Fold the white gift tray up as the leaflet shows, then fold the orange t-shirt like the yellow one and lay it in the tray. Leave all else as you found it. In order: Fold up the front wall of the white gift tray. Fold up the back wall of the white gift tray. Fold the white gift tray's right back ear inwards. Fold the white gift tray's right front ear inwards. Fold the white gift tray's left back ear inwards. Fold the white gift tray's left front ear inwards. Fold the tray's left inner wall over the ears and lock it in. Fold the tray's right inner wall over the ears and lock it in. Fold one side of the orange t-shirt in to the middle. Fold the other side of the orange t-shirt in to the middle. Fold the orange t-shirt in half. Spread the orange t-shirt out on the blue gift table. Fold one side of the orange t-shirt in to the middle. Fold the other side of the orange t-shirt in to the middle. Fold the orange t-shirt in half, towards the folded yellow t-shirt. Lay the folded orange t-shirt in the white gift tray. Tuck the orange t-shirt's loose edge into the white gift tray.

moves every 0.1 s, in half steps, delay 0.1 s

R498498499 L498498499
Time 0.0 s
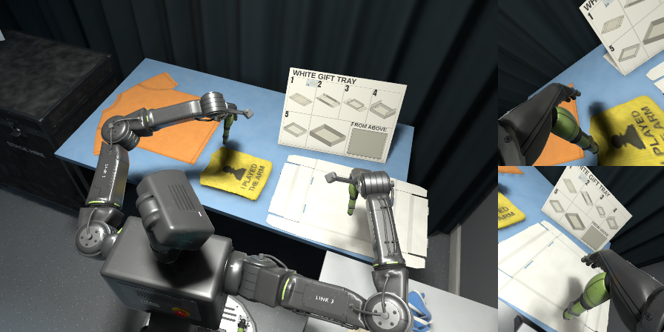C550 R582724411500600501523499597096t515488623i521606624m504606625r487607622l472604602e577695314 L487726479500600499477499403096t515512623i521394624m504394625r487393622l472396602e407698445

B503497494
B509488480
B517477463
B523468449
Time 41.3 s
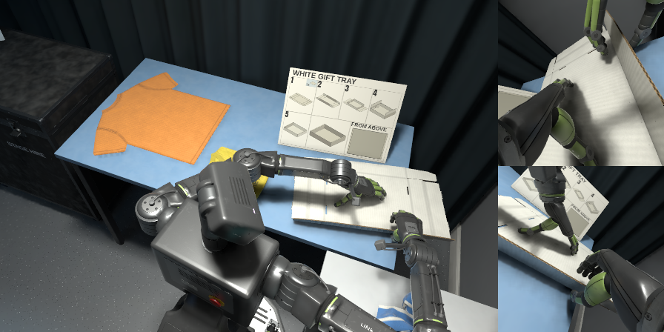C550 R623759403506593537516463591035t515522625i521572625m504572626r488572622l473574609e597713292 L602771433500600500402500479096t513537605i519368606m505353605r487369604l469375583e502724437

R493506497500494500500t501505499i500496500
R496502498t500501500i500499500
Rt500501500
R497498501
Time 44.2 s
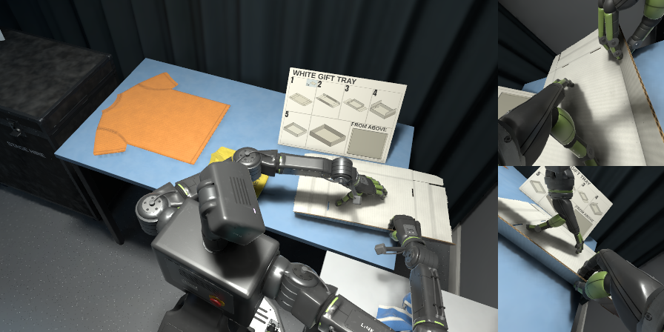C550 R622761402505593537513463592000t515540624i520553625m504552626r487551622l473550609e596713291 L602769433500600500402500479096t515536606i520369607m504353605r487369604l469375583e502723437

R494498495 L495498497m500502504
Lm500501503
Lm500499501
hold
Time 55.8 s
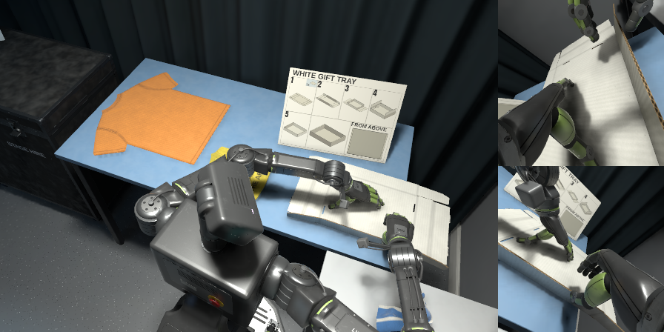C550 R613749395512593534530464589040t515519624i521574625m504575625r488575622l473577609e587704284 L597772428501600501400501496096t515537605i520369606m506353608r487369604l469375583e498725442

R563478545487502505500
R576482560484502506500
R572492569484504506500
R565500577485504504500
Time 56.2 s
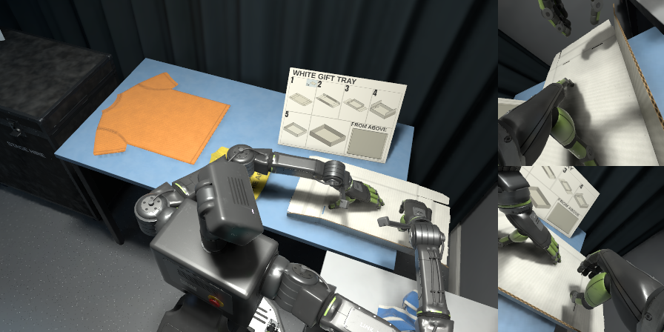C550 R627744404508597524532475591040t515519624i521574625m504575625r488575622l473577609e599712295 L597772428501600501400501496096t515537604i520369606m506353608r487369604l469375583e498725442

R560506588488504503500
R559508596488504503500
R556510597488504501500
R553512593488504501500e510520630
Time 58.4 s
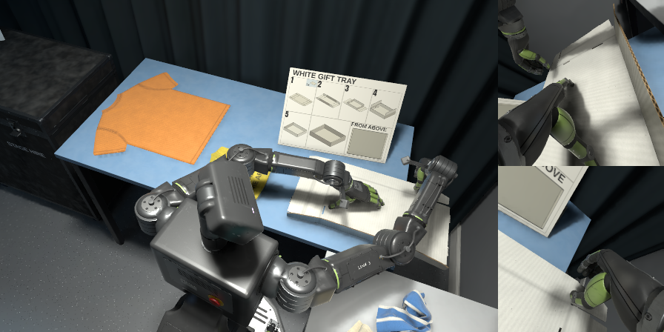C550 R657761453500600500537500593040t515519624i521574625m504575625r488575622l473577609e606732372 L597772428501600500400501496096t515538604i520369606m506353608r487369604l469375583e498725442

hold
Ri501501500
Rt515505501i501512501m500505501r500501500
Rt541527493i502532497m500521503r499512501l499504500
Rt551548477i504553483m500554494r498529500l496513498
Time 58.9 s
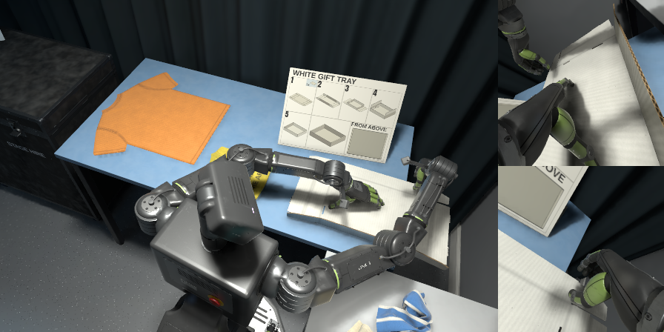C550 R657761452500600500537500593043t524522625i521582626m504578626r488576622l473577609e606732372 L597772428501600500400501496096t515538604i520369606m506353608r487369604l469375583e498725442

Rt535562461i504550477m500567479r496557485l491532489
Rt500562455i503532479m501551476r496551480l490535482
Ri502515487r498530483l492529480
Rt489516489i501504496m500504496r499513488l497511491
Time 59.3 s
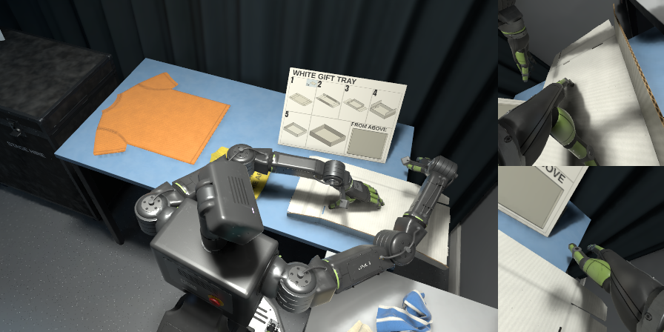C550 R657761452500600500537500593034t568594579i526638603m504649607r483635608l463612596e606732372 L597772428501600500400501496096t515538604i520369606m506353608r487369604l469375583e498725442

Rt495503499i500492506m500496503r500505495l499504496
Rt502498502i498470514m500478513r500493504l501497503
Rt502497503i497452508m500455513r502468514l503483509
Rt506495503i498455498m500447502r503448509l506463509
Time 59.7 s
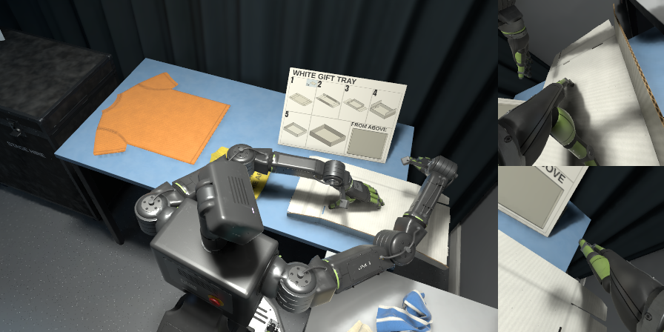C550 R657761452500600500537500593010t560602575i525619612m504635615r483635605l461617591e606732372 L597772428501600500400501496096t515538604i520369606m506353608r487369604l469375583e498725442

Rt505495502i499471491m500459492r503453497l506457499
Rt503498501r502472493
Rt501498502
Rr500496498l500496497
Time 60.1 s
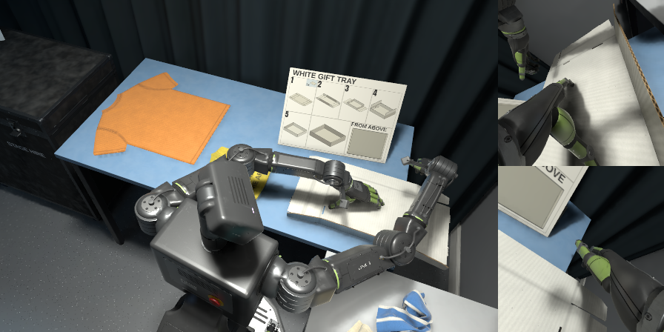C550 R657761452500600500537500593000t565597578i523580605m504585611r487581608l468572593e606732372 L597772428501600500400501496096t515538604i520369606m506353608r487369604l469375583e498725442

hold
R499504502504500502500
R500510500506500505500
R501518498509500509500
R500524500513502510500
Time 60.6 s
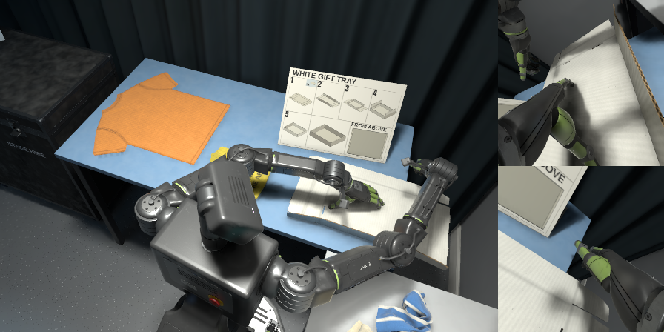C550 R657762453498600502537499593000t564596580i523580605m504585611r487579606l468569591e606733371 L597772428501600500400501496096t515538604i520369606m506353608r487369604l469375583e498725442

R500528500514502513500
R498528499514500513500
R498526499513500510500
R498526499512502508500
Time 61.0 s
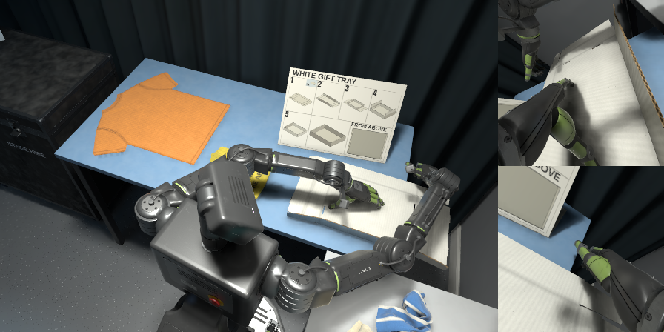C550 R656768453490599512538493592000t564596580i523580605m504585611r487579606l468569591e606738369 L597772428501600500400501496096t515538604i520369606m506353608r487369604l469375583e498725442

R497526501510502507500
R497524501508502506500
R498522499506502505500
R498520499
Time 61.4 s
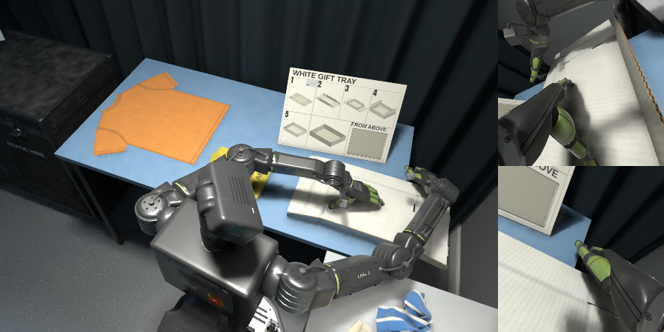C550 R656774453485597520539488591000t564596580i523580605m504585611r487579606l468569591e606742366 L597772428501600500400501496096t515538604i520369606m506353608r487369604l469375583e498725442

R496518494502500501500
R493516490
R493512486
R493506486
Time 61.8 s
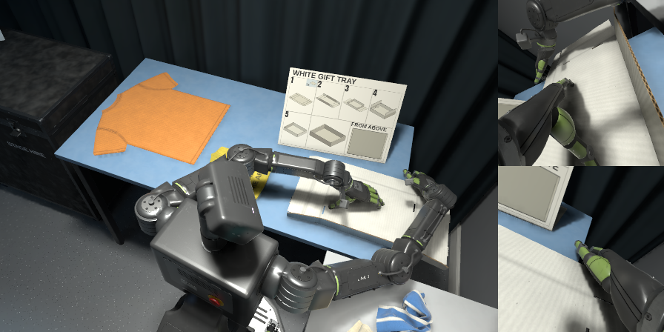C550 R655778452484596522540486591000t564596580i523580605m504585611r487579606l468569591e606746363 L597772428501600500400501496096t515538604i520369606m506353608r487369604l469375583e498725442

R494502484
R493500486
R493500490
R496500494
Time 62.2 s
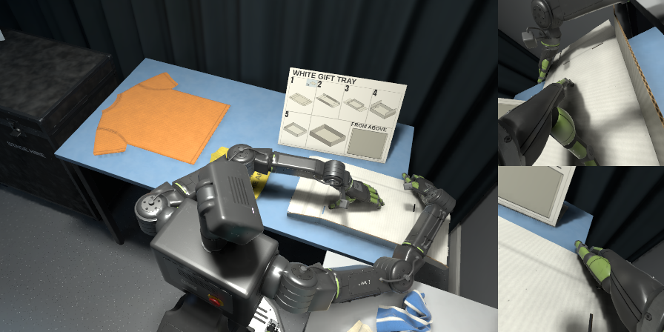C550 R654779448484596522540486591000t564596580i523580605m504585611r487579606l468569591e607748358 L597772428501600500400501496096t515538604i520369606m506353608r487369604l469375583e498725442

R498500495
Rl501498500
hold
R498500499l501497499
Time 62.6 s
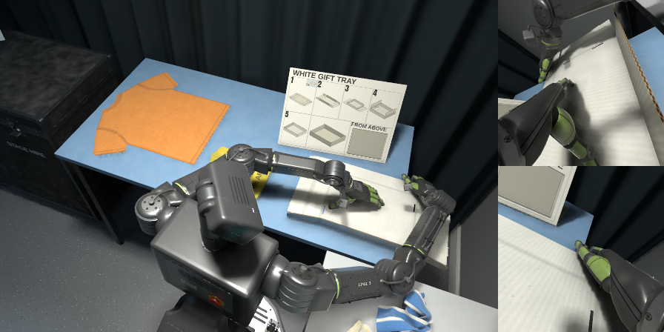C550 R654779448483596521539487591000t564596580i523580605m504585611r487579606l468570591e607748357 L597772428501600500400501496096t515538604i521369606m507353608r487369604l469375583e498725442

Re505496494
Re509486486
Rl500497500e510478483
Re512474484
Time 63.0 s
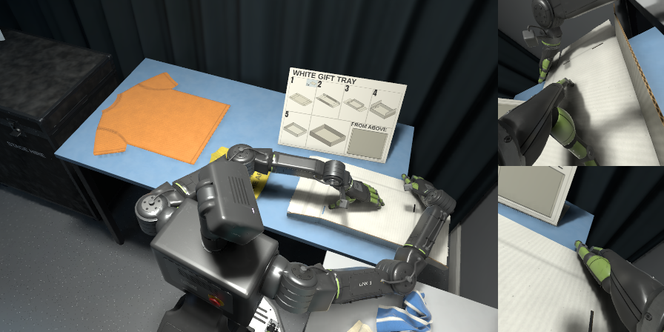C550 R653779448483596521539487591000t564596580i523580605m504585611r487579606l468569591e608747357 L597772428501600500400501496096t515538604i521369606m507353608r487369604l469375583e498725443

Re511474485
Re509474485
Re510474489
Re508474488
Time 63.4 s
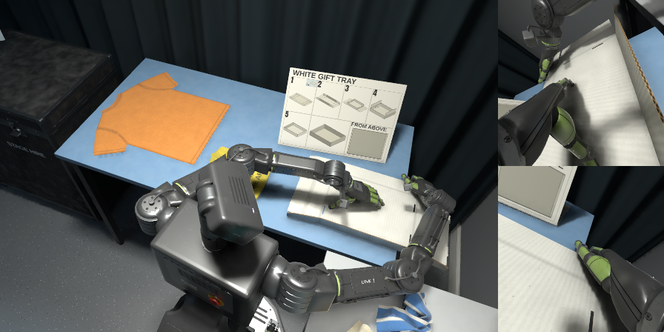C550 R653778448483596521539487591000t564596580i523580605m504585611r487579606l468568591e610741354 L598772428501600500400501496096t515538604i521369606m507353608r487369604l469375583e498725443

Rl501498500e507474490
R499500497e508472493
Re506472492
Re505472494
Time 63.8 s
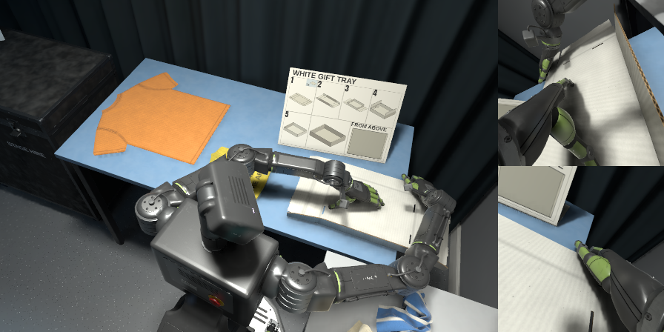C550 R653778448483596521539487591000t564596580i523580605m504585611r487579606l468568591e611735353 L598772428501600500400501496096t515538604i521369606m507353608r487369604l469375583e498725443

Re504472495
R499500497500502500500e504472500
Re503474499
R501500498l500499500e501476498
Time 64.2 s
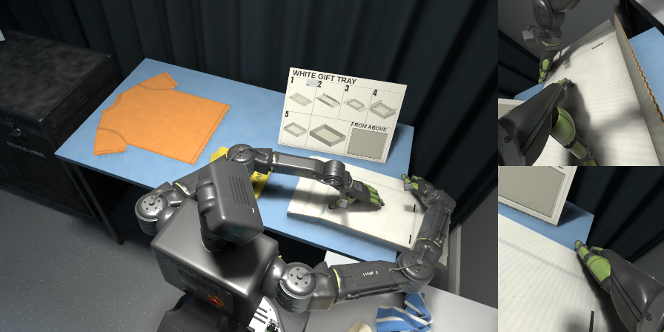C550 R653779448483596521539487591000t564596580i523580605m504585611r487579606l468568591e612729353 L597772428501600500400501496096t515538604i521369606m507353608r487369604l469375583e498725443

Re501486498
hold
hold
R501496498
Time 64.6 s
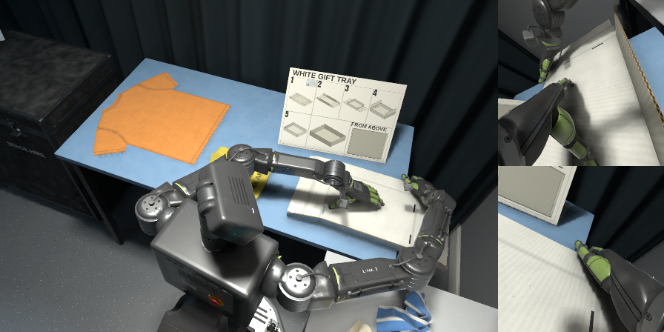C550 R653779448483596521539487591000t564596580i523580605m504585611r487579606l468568591e612726354 L597772428501600500400501496096t515538604i521369606m507353608r487369604l469375583e498725442

R501490498
R500484496
R500478496
R498474495
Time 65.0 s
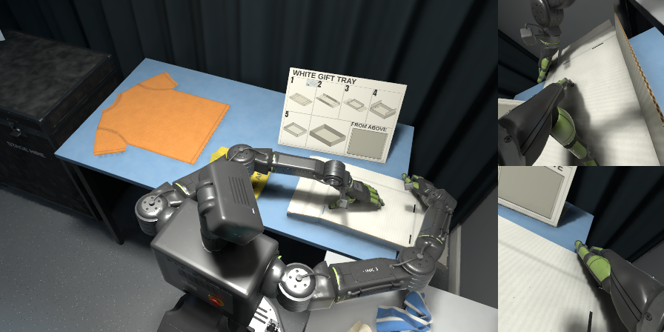C550 R653777448482596521539487591000t564596580i523580605m504585611r487579606l468569591e612725353 L598772428501600500400501496096t515538604i521369606m507353608r487369604l469375583e498725443

R496470494
R497468492501500498500
R494466493501498494500
R491466491502498492500
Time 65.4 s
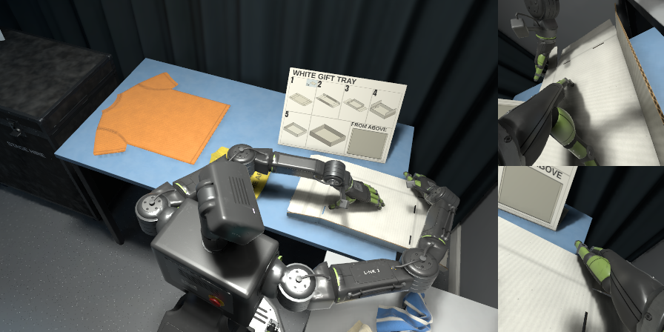C550 R653773446482596520539488591000t564596580i523581606m504585611r487579606l468568591e613723351 L598772428501600500400501496096t515538604i521369606m508353608r487369604l469375583e498725443

R486466491500496491500
R481468489499492488500e502478477
R477472487500490487500i501496498
R475474486501490487500l501500499
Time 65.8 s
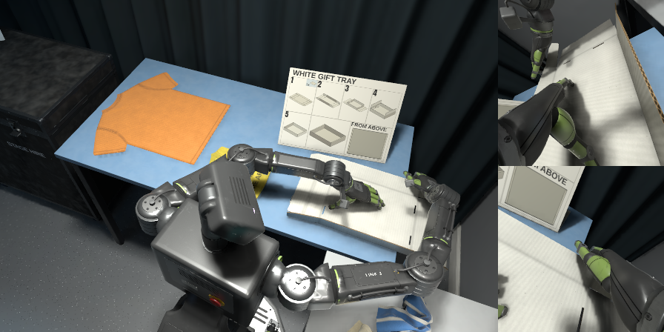C550 R651768443487598517536488592000t564596580i522584606m504585611r487579606l468568591e613719347 L598772428501600500400501497096t515538604i521369606m508353608r487369604l469375583e498725443

R474478485501492489500i501493497
R472482485499492488500l501501499
R472486485497492488500i501492497
R470492484498494486500i501492497r501498499 L495524502
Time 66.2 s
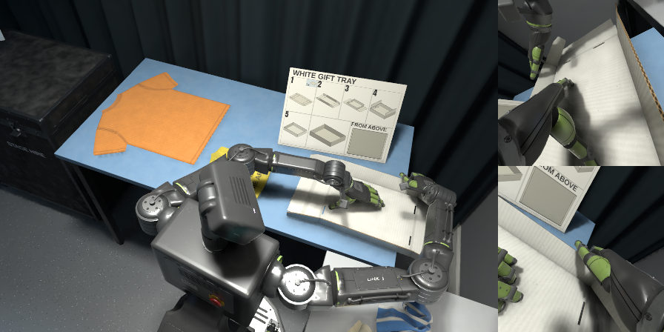C550 R648766440494599516531487594000t564596580i523584605m504585611r486579606l469568591e613717341 L598772428501600500400501497096t515538604i521369606m509353608r487369604l469375583e498725443

R468496483498496486500i501492498
R470502484499496488500i501492498l500499500
R471506486i501492499 Lm494500500
R474508490i501491499 Lm488498499
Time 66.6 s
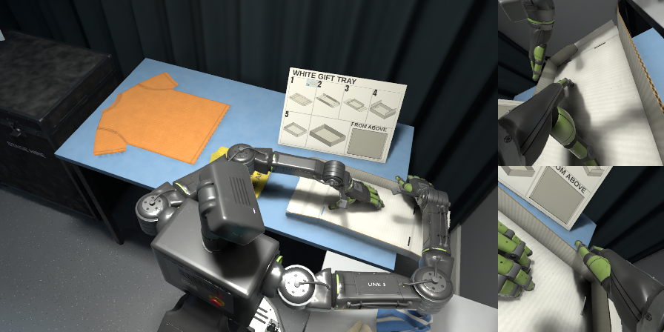C550 R645765436502599514529486595000t564596580i523583604m504585611r487579606l468569591e613716336 L597771428502600500400502497096t516538604i521369606m511354609r487369604l469375583e497725443

R475510493497494496500r500497500 Lm488499500
Ri501490499l501498500 Lm488503504
Ri501489499 Lm492507506
Rr500497499 Lm497510508
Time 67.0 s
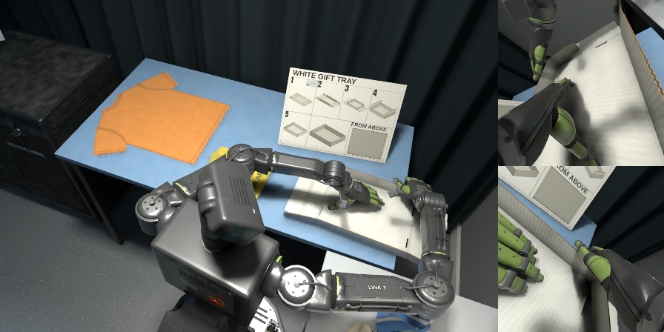C550 R643766435504599514529485595000t564596580i523582604m504585611r487579606l468569591e613717333 L597772427500600500400501497096t517538604i521368606m500350606r487369604l469375583e498725443

Ri500490499l501499500 Lm503504504
L497524505
R488506501497498501500r500499500l502500500
R489504508497500501500
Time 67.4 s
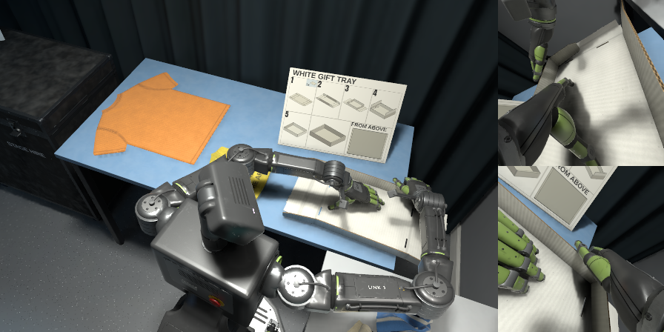C550 R643766435504599514529485595000t564596580i523581605m504585611r487577605l468568591e613717333 L597772427501600500400501497096t517538604i521368605m500350605r487369604l469375583e498725443

R490502517499502502500i500490498
R488498525499502502500l501501500
R488498530499502502500i500494499r500501500
R487498533500500500500i500496499e500488529
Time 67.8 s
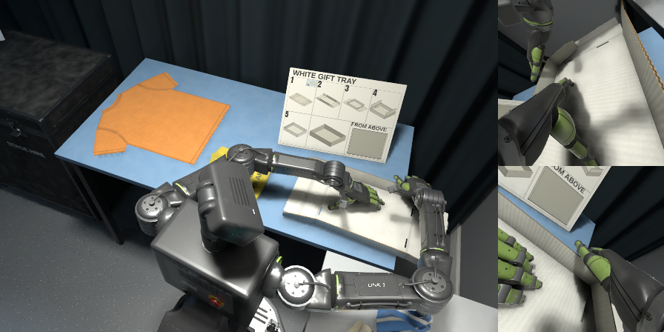C550 R643765438501599514533486593000t564596580i524576604m504585611r487577605l468568591e613716336 L597772428500600500400500497096t516538604i521368605m500350606r487369604l469375583e498725443

R484500534i500498499
R493504530i500504501r500501500l501499500
R495512524501498498500i500507501
R493514523
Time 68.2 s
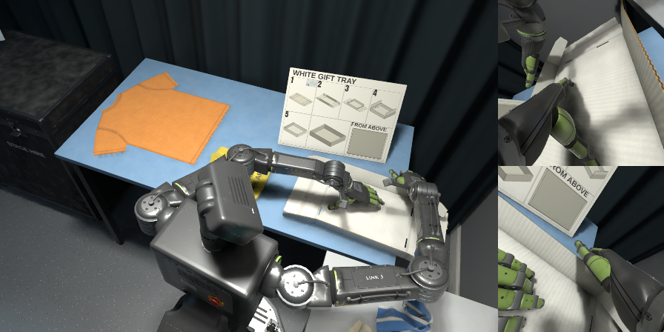C550 R641766445501599514533486594000t564596580i524575604m504585611r487578605l469570591e613715342 L597772428500600500400500497096t517538604i521368605m500349605r487369604l469375583e498725442

R494512517501498498500i500504500
R496508514l500499500
hold
R499502502
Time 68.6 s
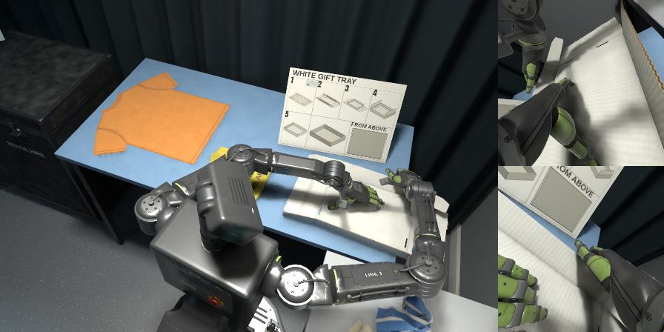C550 R639769448501599515531486594000t564596580i524580604m504585611r487578605l470569591e613715345 L597772428500600500400500497096t517538604i521368605m500349605r487369604l469375583e498725442

Rl499499499
hold
hold
R498496499499500502500
R497494496l499500500
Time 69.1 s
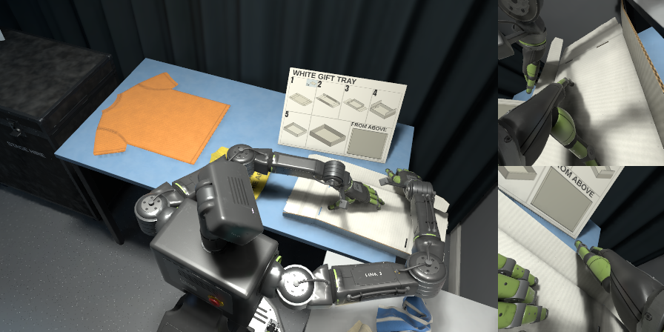C550 R639769448501599515531486594000t564596580i524580604m504585611r487578605l469568591e613716346 L597772428500600500400500497096t517538604i521368605m500350605r487369604l469375583e498725442

R493488490
R490484484501498503500
R490482480
R489484477l500498499
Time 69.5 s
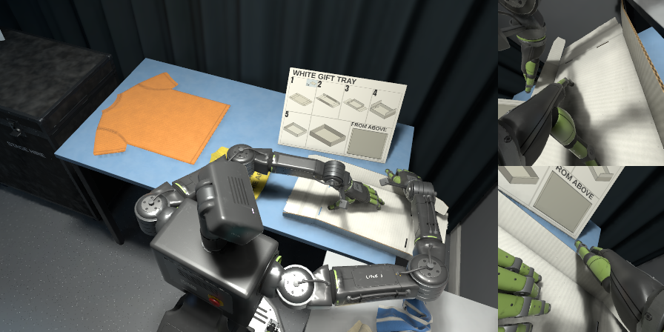C550 R638767445499599515531486594000t564596580i524580604m504585611r487578605l467570591e613715343 L597772428500600500400500497096t517538604i521368605m500350605r487369604l469375583e498725442

R488488474501502498500l501497499
R488492474499502497500
R487496472498500495500
R486500474499500493500l501496498
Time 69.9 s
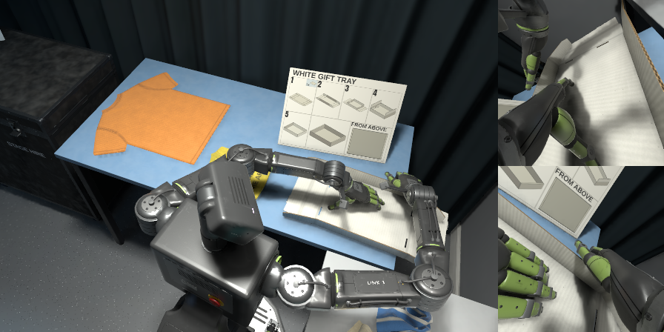C550 R636765440500599514531486594000t564596580i524580604m504585611r487578605l467571592e613715337 L597772427500600500400500497096t517538604i521368605m500350605r487369604l469375583e498725443

R488506474499502493500l501495498
R487510476498502495500
R489512481i499498501l502494498
R491514487l502493497
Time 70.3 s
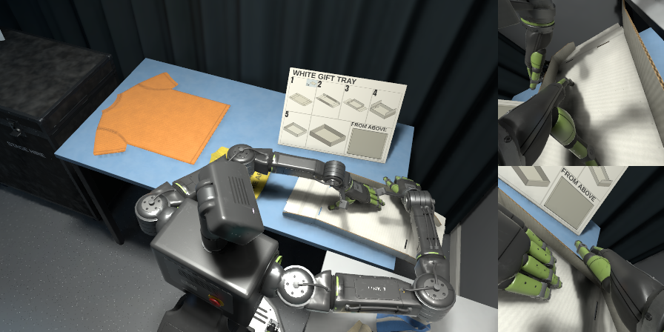C550 R634765435504599514530486594000t564596580i523583605m504585611r487579606l467571592e613716331 L597772427500600500400500497096t517538604i522368605m501349605r488369604l469375583e498725443

R495512491i500496500
hold
Ri500495500 L499526506
Ri500495500l500497500
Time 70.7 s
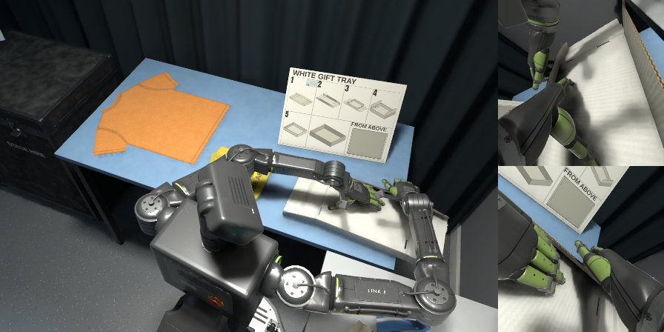C550 R633766433504599514530485594000t564596580i523583605m504585611r487579606l469567590e613716329 L597772427500600500400500497096t517538604i522368605m502349605r488369604l469375583e498725442

Ri500494500l500498500
R497510496
R498512495i501494499l499500500
R497516492
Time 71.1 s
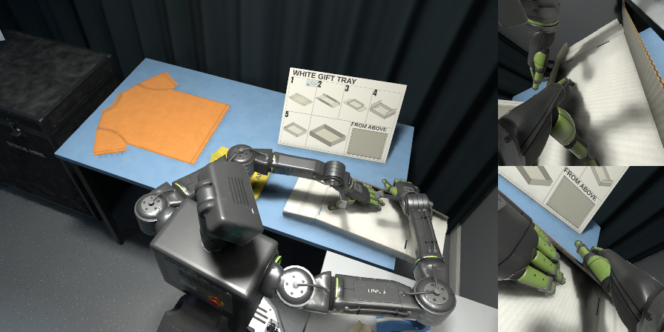C550 R633766433505599514530485594000t564596580i523582606m504585611r487579606l469566590e613716329 L597772427500600500400500497096t516538604i522368605m501349605r488369604l469375583e498725442

R495520491l499501501
R495520491i500492499
R495520491l500502501
Ri500491498
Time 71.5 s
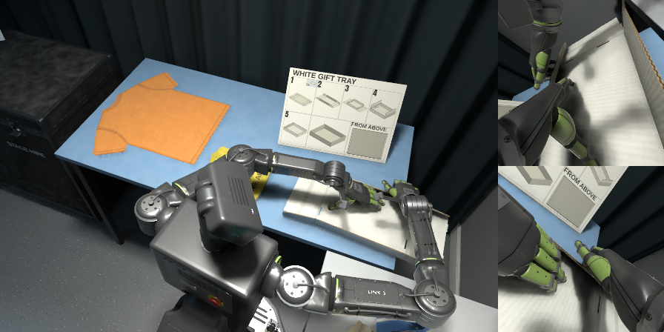C550 R633766432505599515531484594000t564596580i523583605m504585611r487579606l468567591e613717328 L597772427500600500400500497096t516538604i522368605m501349605r488369604l469375583e498725442

Rm501498501
Ri500490498
hold
Ri500489498
Rm500497500
Ri500489497
Ri500488497
